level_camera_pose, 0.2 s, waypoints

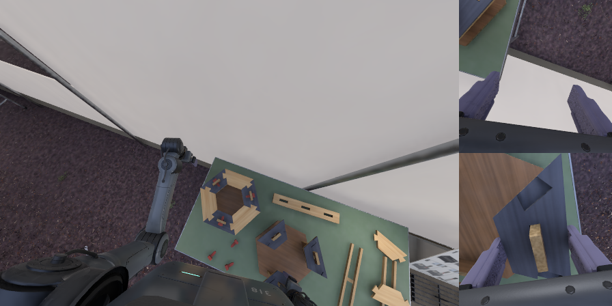R 250 884 -321, 0 100 0, -45 0 -89, 81. L -230 779 246, 0 100 0, -98 0 20, 94. Base. Camera 1790, 0 93 36, 100 0 0
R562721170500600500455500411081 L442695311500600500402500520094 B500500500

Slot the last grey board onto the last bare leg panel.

R562721170500600500455500411094
